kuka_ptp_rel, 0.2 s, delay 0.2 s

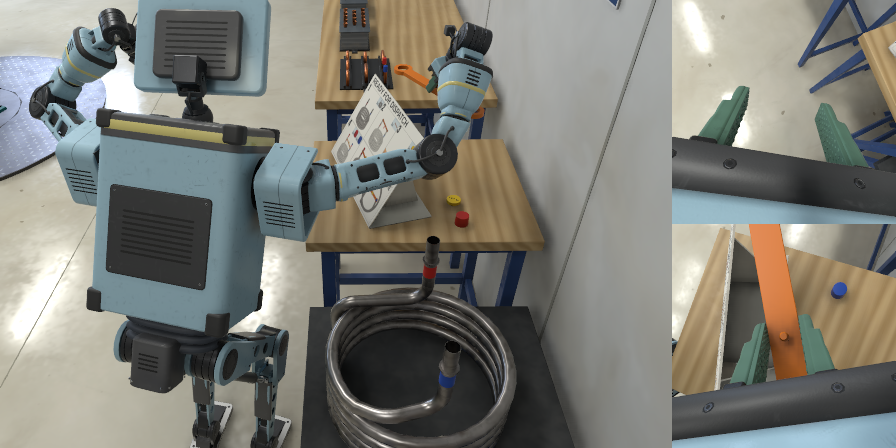R joints 124 64 -46 67 -83 105 -37, 555 -505 329, 41 41 -81, 72 -70 0, 29. L joints 120 60 -40 122 -90 104 40, 466 278 340, 58 -21 -79, -34 -94 0, 66. Torso joints 342. Base. Camera -892 -630 1027, 74 22 -64, 26 -96 -2

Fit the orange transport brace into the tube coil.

R: PTP_REL {A1 -0.57, A2 0.45, A3 -0.23, A4 9.14, A5 2.96, A6 -2.14, A7 6.91}
R: GRIP(1.2)
L: PTP_REL {A1 0.18, A2 -0.08, A3 0.03, A4 -0.13, A5 0.05, A6 0.13, A7 -0.02}
SET_torso({t1 -1.0})
